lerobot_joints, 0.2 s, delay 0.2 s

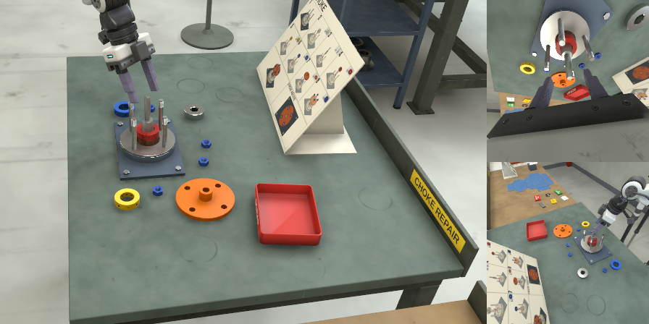R joints -58 92 79 127 87 73 -13, 666 -119 166, 23 -36 -90, 84 54 -1, 59. Torso joints 663. Base. Camera 327 -1217 896, 38 68 -62, 90 -42 10
{"j1.pos": -57.6, "j2.pos": 92.2, "j3.pos": 78.7, "j4.pos": 126.9, "j5.pos": 86.7, "j6.pos": 73.0, "j7.pos": -13.5, "grip.pos": 54, "t1.pos": 663.5, "forward.pos": 0.0, "left.pos": 0.0, "turn_left.pos": 0.0}

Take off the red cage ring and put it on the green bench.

{"j1.pos": -58.5, "j2.pos": 89.3, "j3.pos": 84.7, "j4.pos": 127.7, "j5.pos": 92.5, "j6.pos": 70.0, "j7.pos": -12.9, "grip.pos": 54, "t1.pos": 663.6, "forward.pos": 0.0, "left.pos": 0.0, "turn_left.pos": 0.0}
